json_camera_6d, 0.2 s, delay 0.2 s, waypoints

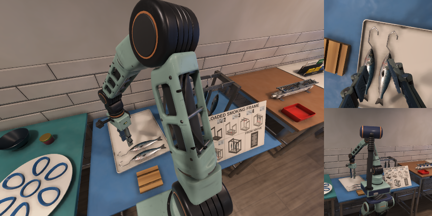R -188 169 657, 6 79 61, -76 -36 54, 43. Base. Head -19 44. Camera 743, 0 -72 -69
{"arm": {"position": [-0.188, 0.169, 0.657], "rotation": [-0.642, 0.496, -0.585, -0.765, -0.357, 0.536], "gripper": 0.043}, "base": [0.000, 0.000, 0.000], "head": [-0.336, 0.764]}

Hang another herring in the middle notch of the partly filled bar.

{"arm": {"position": [-0.228, 0.212, 0.685], "rotation": [-0.822, 0.373, -0.431, -0.568, -0.596, 0.567], "gripper": 0.043}, "base": [0.000, 0.000, 0.000], "head": [-0.336, 0.765]}
